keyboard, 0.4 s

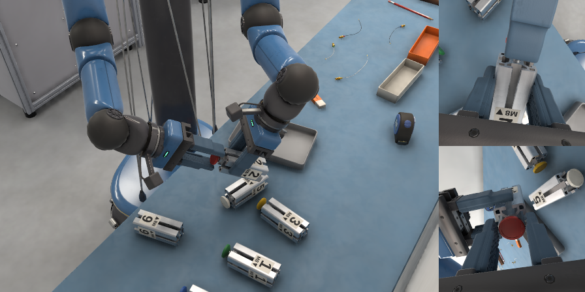R -15 715 642, 86 50 14, -50 87 -5, 35. L 31 735 648, -50 86 -8, -16 0 99, 40. Camera 870, 0 73 69, 100 0 0

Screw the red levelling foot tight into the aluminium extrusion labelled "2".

R> i6 e3 j1 x9 L> x40
